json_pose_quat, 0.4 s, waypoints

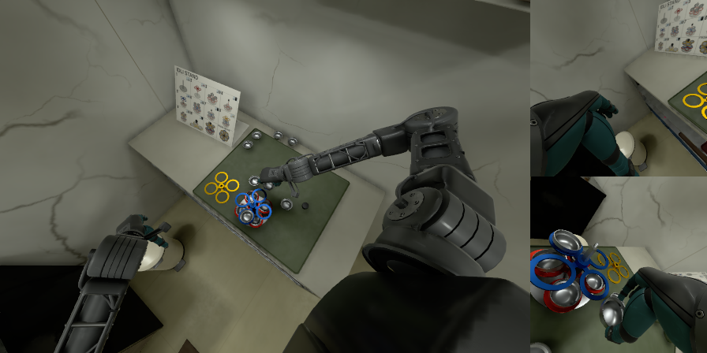R 402 -314 951, 10 -14 -99, 87 49 2, 31, tips 15 15 124, 16 79 125, 7 44 65, -10 42 57. L 526 102 1107, 0 0 -100, -100 0 0, 96, tips 15 12 123, 21 -106 124, 4 -106 125, -13 -107 122. Base. Camera 201 -48 1672, 29 -35 -89, -76 -65 0
{"right": {"position": [0.402, -0.314, 0.951], "rotation": [0.079, 0.502, 0.861, -0.035], "gripper": 0.031, "thumb": [0.015, 0.015, 0.124], "index": [0.016, 0.079, 0.125], "middle": [0.007, 0.044, 0.065], "ring": [-0.010, 0.042, 0.057]}, "left": {"position": [0.526, 0.102, 1.107], "rotation": [0.000, 0.707, -0.707, 0.000], "gripper": 0.096, "thumb": [0.015, 0.012, 0.123], "index": [0.021, -0.106, 0.124], "middle": [0.004, -0.106, 0.125], "ring": [-0.013, -0.107, 0.122]}, "base": [0.000, 0.000, 0.000]}

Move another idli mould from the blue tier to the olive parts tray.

{"right": {"position": [0.399, -0.341, 0.925], "rotation": [0.081, 0.485, 0.870, -0.034], "gripper": 0.016, "thumb": [0.016, 0.032, 0.122], "index": [0.017, 0.062, 0.123], "middle": [0.007, 0.045, 0.063], "ring": [-0.010, 0.043, 0.056]}, "left": {"position": [0.527, 0.102, 1.107]}}
